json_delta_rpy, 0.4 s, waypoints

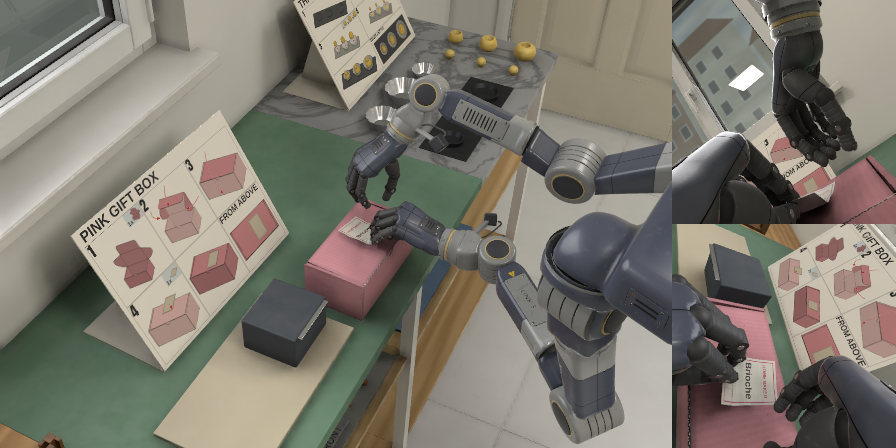R 629 89 134, -1 -3 -100, 32 95 -3, 27, tips 15 26 124, 21 68 125, 4 68 125, -13 68 121, -27 71 109. L 564 133 120, 73 30 -61, -56 -25 -79, 0, tips 14 -40 124, 20 -50 125, 4 -52 125, -12 -46 121, -28 -49 109. Camera -306 964 1212, 57 -47 -67, -64 -77 0

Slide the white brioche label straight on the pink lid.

{"right": {"position": {"x": -0.2, "y": 0.1, "z": 0.1}, "grip": 0.29, "thumb": {"thumb_x": 0.0, "thumb_y": -0.2, "thumb_z": 0.4}, "index": {"index_x": 0.0, "index_y": 0.1, "index_z": 0.0}, "middle": {"middle_x": 0.0, "middle_y": -0.1, "middle_z": 0.0}, "ring": {"ring_x": 0.0, "ring_y": 0.4, "ring_z": -0.2}, "little": {"little_x": 0.1, "little_y": -0.2, "little_z": 0.0}}, "left": {"position": {"x": -1.0, "y": -0.3, "z": -2.0}, "rotation": {"roll": 0.0, "pitch": 0.2, "yaw": 0.0}, "thumb": {"thumb_x": 0.7, "thumb_y": -7.8, "thumb_z": -2.4}, "index": {"index_x": -0.5, "index_y": 5.7, "index_z": -1.9}, "middle": {"middle_x": 0.3, "middle_y": 2.8, "middle_z": -1.3}, "ring": {"ring_x": -0.8, "ring_y": 0.3, "ring_z": -0.2}, "little": {"little_x": 0.1, "little_y": 0.0, "little_z": 0.0}}}
